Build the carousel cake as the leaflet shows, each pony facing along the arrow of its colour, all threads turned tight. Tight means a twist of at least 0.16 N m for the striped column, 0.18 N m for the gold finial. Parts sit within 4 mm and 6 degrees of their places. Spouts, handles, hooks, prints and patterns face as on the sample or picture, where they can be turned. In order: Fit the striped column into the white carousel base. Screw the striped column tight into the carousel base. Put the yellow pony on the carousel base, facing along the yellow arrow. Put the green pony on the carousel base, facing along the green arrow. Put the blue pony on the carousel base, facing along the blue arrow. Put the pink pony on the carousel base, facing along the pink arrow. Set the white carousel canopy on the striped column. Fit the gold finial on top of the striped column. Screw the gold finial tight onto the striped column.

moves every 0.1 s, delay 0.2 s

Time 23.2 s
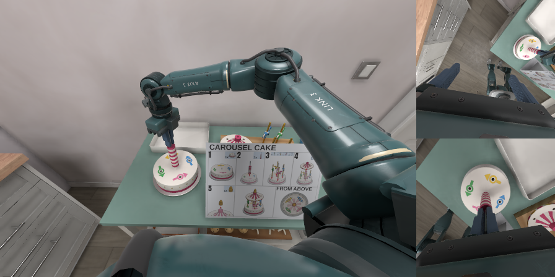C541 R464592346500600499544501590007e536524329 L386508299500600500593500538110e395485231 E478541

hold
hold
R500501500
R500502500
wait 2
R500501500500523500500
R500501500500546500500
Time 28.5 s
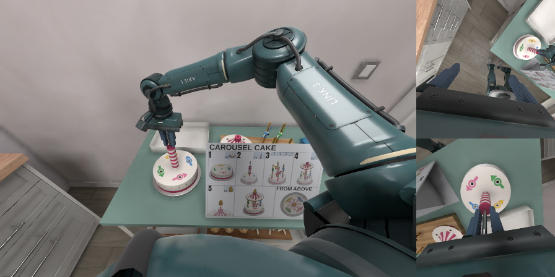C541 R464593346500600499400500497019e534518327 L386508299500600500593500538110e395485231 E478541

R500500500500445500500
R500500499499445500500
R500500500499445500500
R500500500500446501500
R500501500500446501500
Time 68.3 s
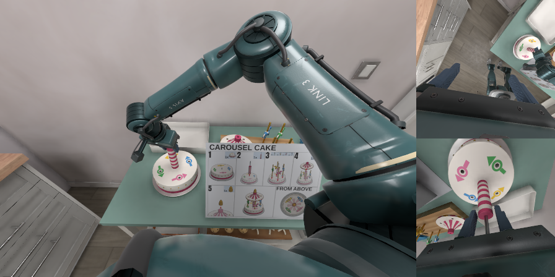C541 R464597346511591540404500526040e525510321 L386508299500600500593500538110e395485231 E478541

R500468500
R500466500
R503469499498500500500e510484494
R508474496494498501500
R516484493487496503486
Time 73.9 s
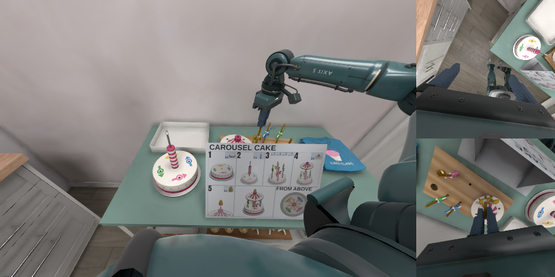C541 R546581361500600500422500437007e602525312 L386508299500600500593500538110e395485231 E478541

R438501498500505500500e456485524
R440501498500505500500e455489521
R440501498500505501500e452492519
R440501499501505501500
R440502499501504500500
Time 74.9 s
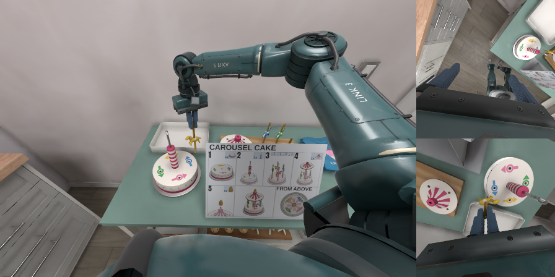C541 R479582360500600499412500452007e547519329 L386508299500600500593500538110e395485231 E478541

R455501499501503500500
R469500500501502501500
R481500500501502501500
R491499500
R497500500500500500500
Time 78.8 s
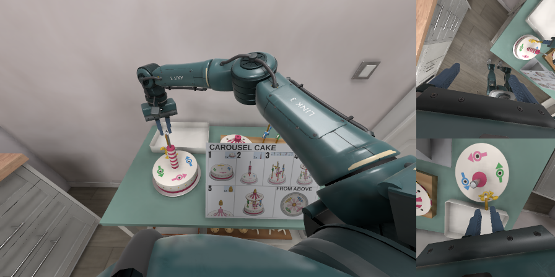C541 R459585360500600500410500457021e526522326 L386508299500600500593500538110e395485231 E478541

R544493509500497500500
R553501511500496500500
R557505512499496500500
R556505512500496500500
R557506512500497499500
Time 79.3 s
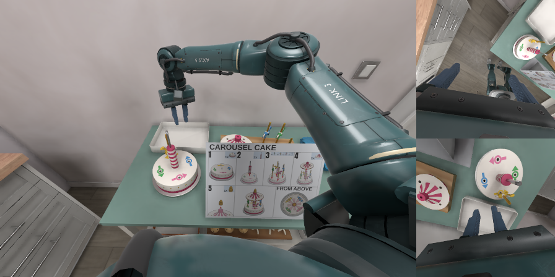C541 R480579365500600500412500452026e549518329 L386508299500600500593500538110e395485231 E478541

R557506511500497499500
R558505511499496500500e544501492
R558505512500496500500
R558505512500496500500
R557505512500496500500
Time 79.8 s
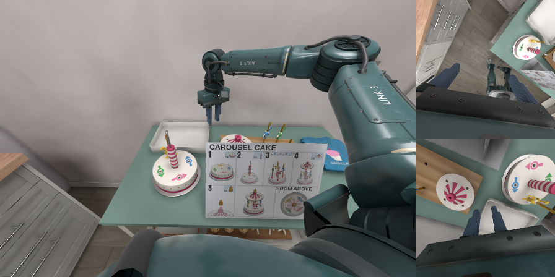C541 R512582371500600500416500446026e575520326 L386508299500600500593500538110e395485231 E478541

R557505512500496500500
R556505512500496499500
R556505512500496499500
R555506512499496500500
R556506512500497500500e520505487
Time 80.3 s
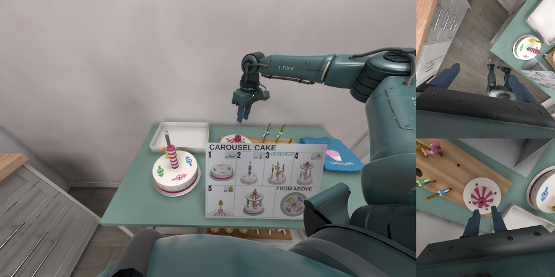C541 R544585377500600500420500440026e593525319 L386508299500600500593500538110e395485231 E478541

R557505512500497500500
R557504512500496500500
R557505511500496500500
R551505511500496500500
R542504509500497500500
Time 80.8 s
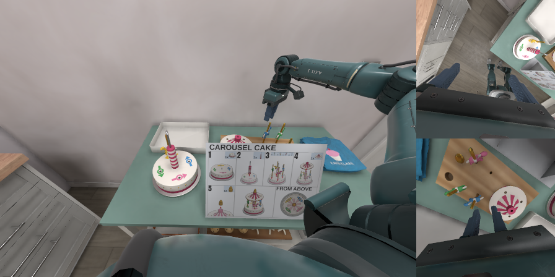C541 R575588384500600499425499434026e601529313 L386508299500600500593500538110e395485231 E478541

R529503507500498499500
R518501504
R508501502
hold
hold
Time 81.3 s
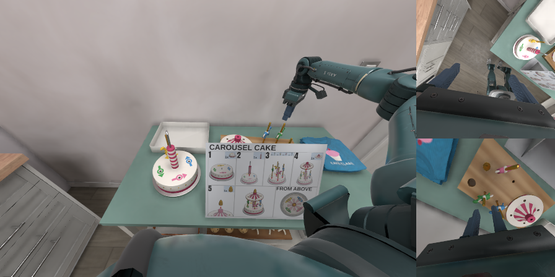C541 R593590387500600499427499431026e602531313 L386508299500600500593500538110e395485231 E478541

hold
R500503500
R500507500
R500514500
R499519500
R499522500
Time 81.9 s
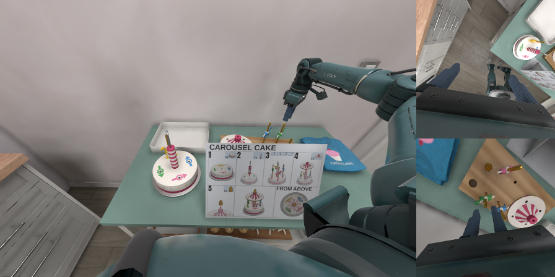C541 R593592387500600499427500431026e602532313 L386508299500600500593500538110e395485231 E478541

R500522500
R500517500
R500510500500500500480
R500504500
R500501500
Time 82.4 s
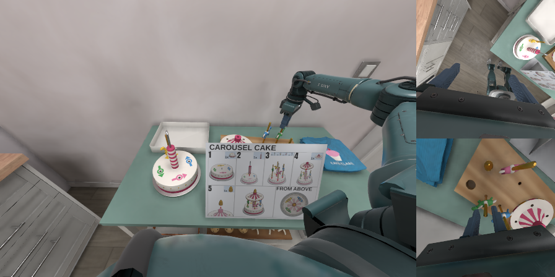C541 R593602387500600499427500431026e601535314 L386508299500600500593500538110e395485231 E478541

hold
hold
hold
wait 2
R500497500
R500492500
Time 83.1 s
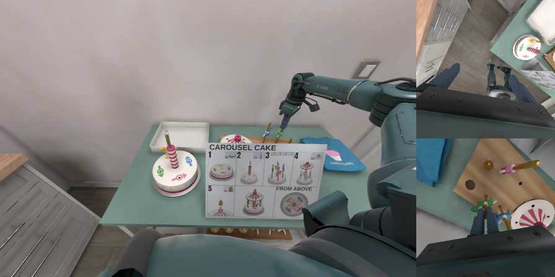C541 R593603387500600499427499431007e601535314 L386508299500600500593500538110e395485231 E478541

R500482500
R500473500e501488497
R500465500
R500459500
R500453500
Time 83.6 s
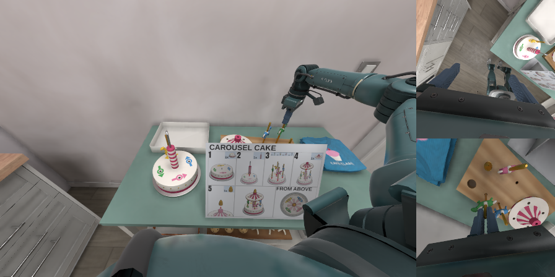C541 R593592387500600499427500431007e602531313 L386508299500600500593500538110e395485231 E478541

R500450500
R498452499500500500500
R494456497500502500500
R484465491500506500500
R473474486500511500500
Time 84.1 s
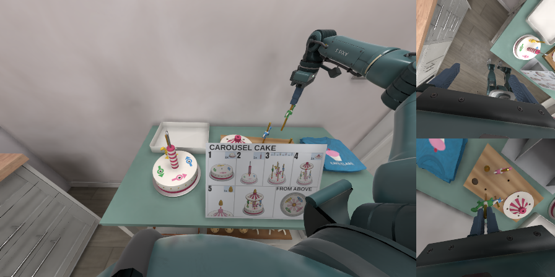C541 R591566387500600499426500432007e600523313 L386508299500600500593500538110e395485231 E478541

R462484480500515500500e505491493
R454492476500519500500
R449496473500521500500
R446497472499521500500
R447498473499521500500
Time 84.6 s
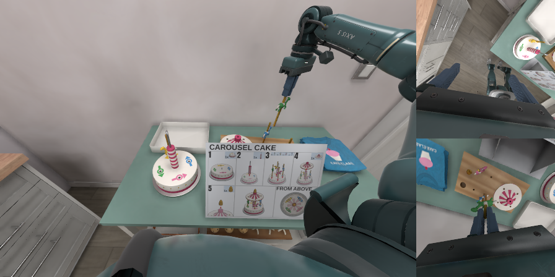C541 R570558376500600501410500457007e602519310 L386508299500600500593500538110e395485231 E478541

R447498473500521500500e491490504
R446498473500522500500e487487505
R446498473500522500500e483486508
R446498473499521500500e479485509
R447497473499521501500e476484509
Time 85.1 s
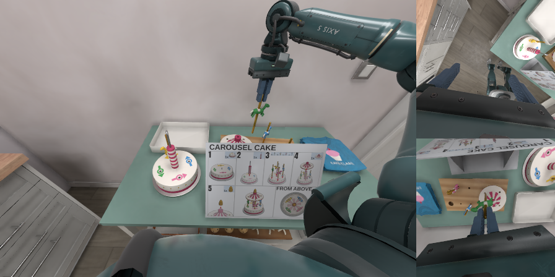C541 R541556361501600501400501496007e596514312 L386508299500600500593500538110e395485231 E478541

R447497473500522501500e473483509
R446497473500522500500e469482509
R446498473500522500500e465482508
R447498476500521500500e462483506
R446498480500521500500e456483505
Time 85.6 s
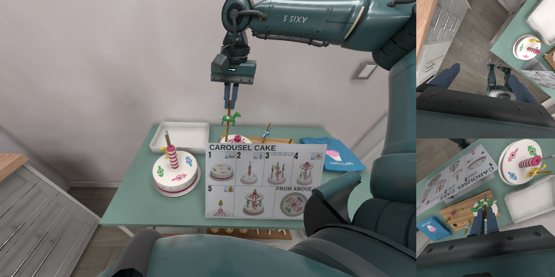C541 R511555346501600500406501535007e580504317 L386508299500600500593500538110e395485231 E478541

R444499485500522500500
R442500491500522501500
R442501496500521501500
R441501498500521500500
R440502499501521500500
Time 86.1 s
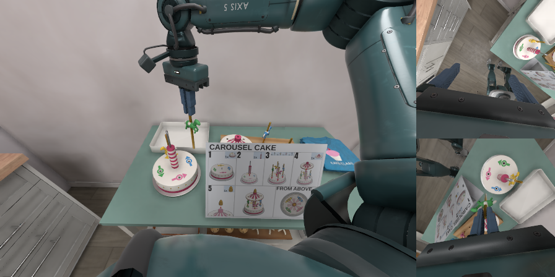C541 R480554339500600499427501569007e552497319 L386508299500600500593500538110e395485231 E478541

R445504500501519501500
R453509500500517501500
R465518501500513500500
R476528501501509500500
R488536501501505501500
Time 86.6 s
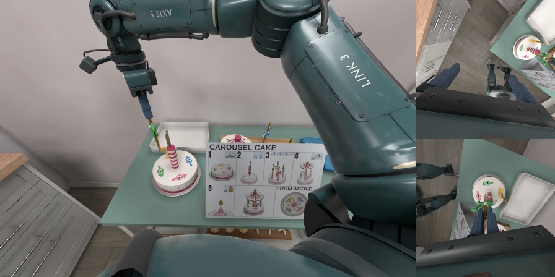C541 R453559339501600499454501589007e524502316 L386508299500600500593500538110e395485231 E478541

R497539501
R501538501
R500533501
R500524500
R500514500
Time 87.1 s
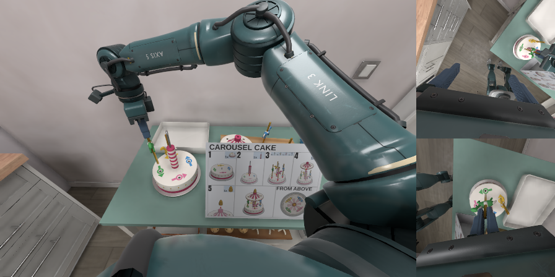C541 R450579339500600500458500591007e521510319 L386508299500600500593500538110e395485231 E478541

R501506500
hold
hold
hold
R499502500
R499505500500501500500
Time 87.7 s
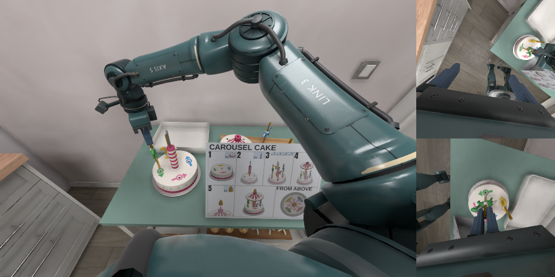C541 R450583339500600500458500591007e521511320 L386508299500600500593500538110e395485231 E478541

R498508500500502500500
R498509500
R499509500500501500500
R500510501
R501512501
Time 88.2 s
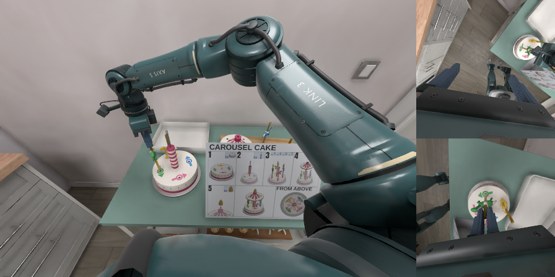C541 R449586339500600500460500592007e520513320 L386508299500600500593500538110e395485231 E478541

R500514500
R500516500
R500517500
R500515501
R500512501
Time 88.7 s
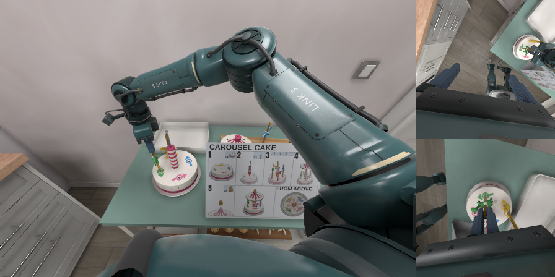C541 R449594339500600500460500592007e519517322 L386508299500600500593500538110e395485231 E478541

R500506501
hold
hold
R500502500500500500513
hold
hold
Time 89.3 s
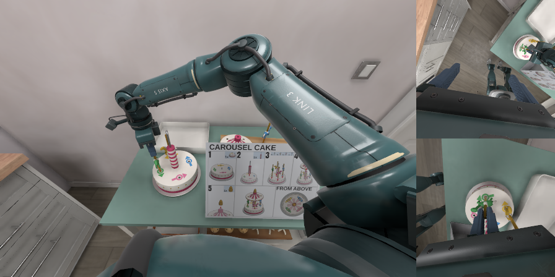C541 R449597339500600499460501592008e518519322 L386508299500600500593500538110e395485232 E478541

hold
R500499500
R500496500
R500490500
R500481500
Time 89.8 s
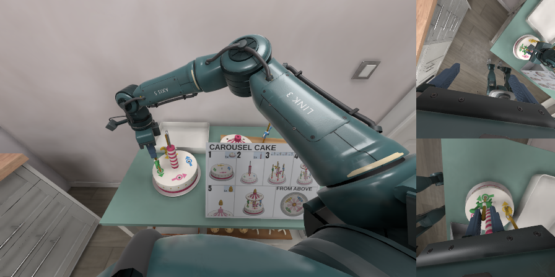C541 R449597339500600499460501592020e519519322 L386508299500600500593500538110e395485231 E478541

R500472500e501484495
R500462500
R502457501500501500506
R511460504500503500500
R522469508500506500500
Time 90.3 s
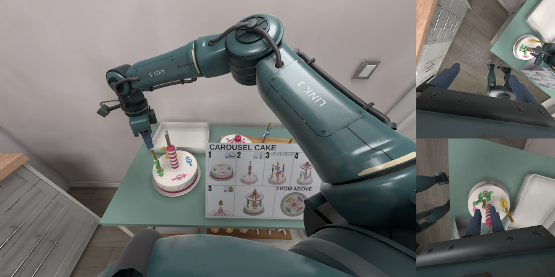C541 R450580339500600500461500592022e521510319 L386508299500600500593500538110e395485231 E478541

R535481514500509500500
R546492519500512499500
R552499521500514499500
R555501522500515500500
R557501523500516500500
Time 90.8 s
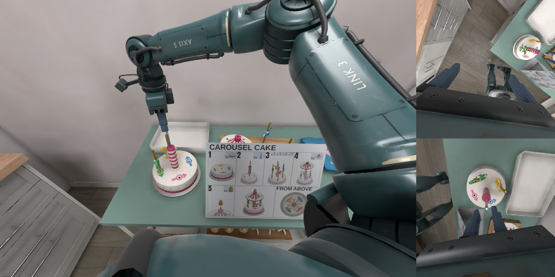C541 R470571347500600500478500598026e539503321 L386508299500600500593500538110e395485231 E478541

R557502523500516500500
R557502523500515500500
R557502522500515499500
R556504522500516499500
R555506522500515500500e538512497
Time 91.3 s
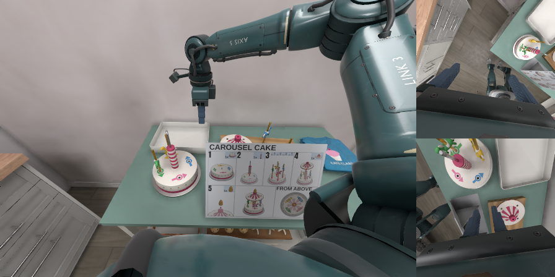C541 R501572359500600500508500600026e564503321 L386508299500600500593500538110e395485231 E478541

R555509523500515500500e538519498
R555512523500515500500e535523498
R555514522500515499500e533526497
R554514522500515499500e529524495
R555515522500516500500
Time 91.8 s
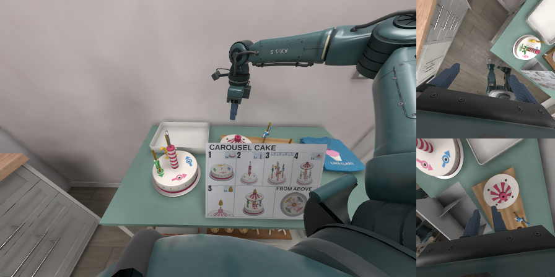C541 R532578372500600500536500593026e585513319 L386508299500600500593500538110e395485231 E478541

R554515522500516500500e520520495
R554515522500515500500
R554515522500515500500
R549513520500514500500
R542511517500512499500
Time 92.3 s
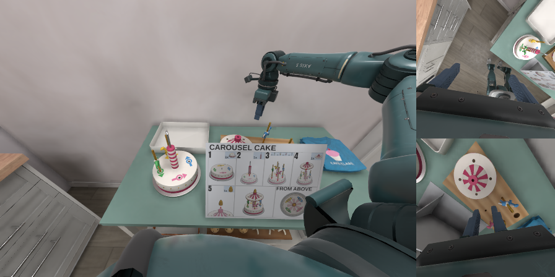C541 R562586383499600499562501579026e595523317 L386508299500600500593500538110e395485231 E478541

R530508513500508499500
R518505508501505500500
R507502504
R502500501
hold
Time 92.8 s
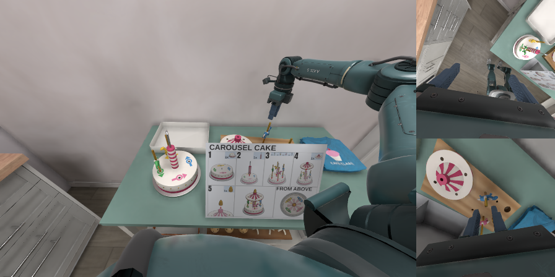C541 R577590389500600500572501569026e596527317 L386508299500600500593500538110e395485231 E478541

hold
R500504500
R499509500
R499515500
R499519500
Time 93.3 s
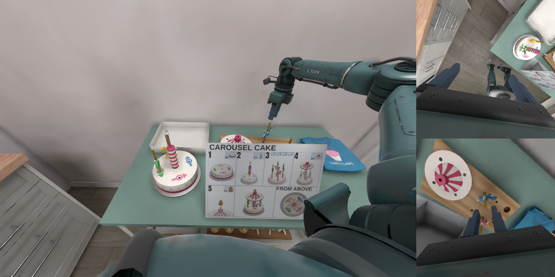C541 R576592389500600500572500569026e596527317 L386508299500600500593500538110e395485231 E478541

R499521500
R499521500
R500517500
R500511500500500500480
R500505500
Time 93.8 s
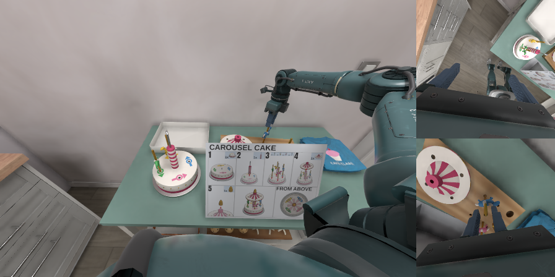C541 R576602389500600500572500569026e595531318 L386508299500600500593500538110e395485231 E478541

hold
hold
hold
hold
hold
hold
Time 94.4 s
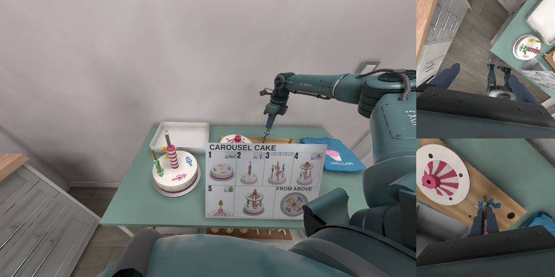C541 R576604389499600499572501569007e595532319 L386508299500600500593500538110e395485231 E478541

R501496501
R501492501
R500484500
R500477500
R499468500
R496463499500498499500
R487464495500495499500
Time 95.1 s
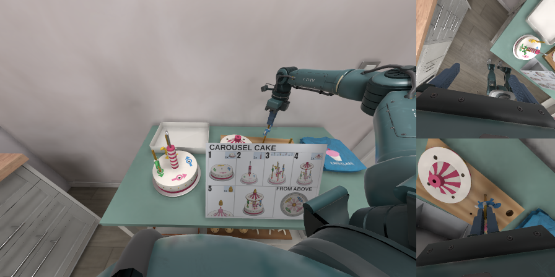C541 R576595389500600500572501569007e596528317 L386508299500600500593500538110e395485231 E478541

R477470491500492500500
R466479486500488500500
R457487483500484500500
R451491481500482500500
R447492480500480500500
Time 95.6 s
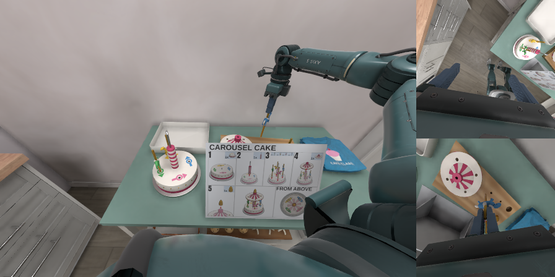C541 R564579385500600500561500579007e595522317 L386508299500600500593500538110e395485231 E478541

R446493479500480500500e484490507
R446494479499480500500e480488508
R446496479499480500500e477490509
R447499479500480500500e475493510
R448503480500481500500e474495510
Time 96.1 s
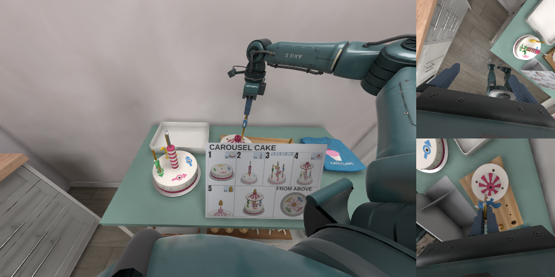C541 R535575374500600500528500596007e585517321 L386508299500600500593500538110e395485231 E478541

R449506480500481501500e471497511
R448508480499481501500e467498511
R447509480499481501500
R447509480500481500500
R448509480500481500500
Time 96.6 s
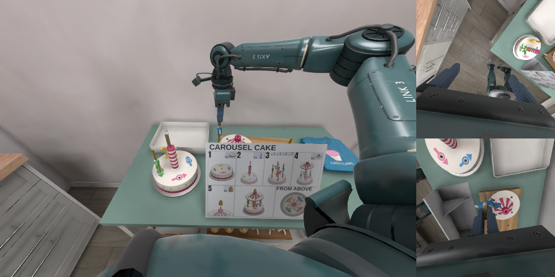C541 R506578363500600499491501600007e568515326 L386508299500600500593500538110e395485231 E478541

R455508483500483500500
R463507485500486501500
R474504490500490501500
R484502494500494500500
R492501498500497500500
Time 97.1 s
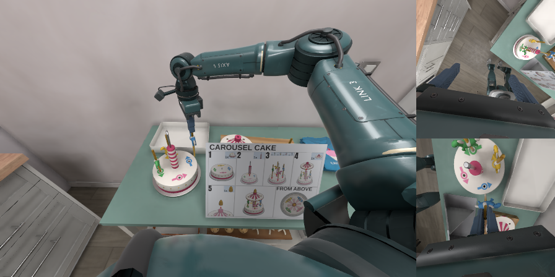C541 R482582353500600499461501592007e551517329 L386508299500600500593500538110e395485231 E478541

hold
hold
hold
hold
R500502500
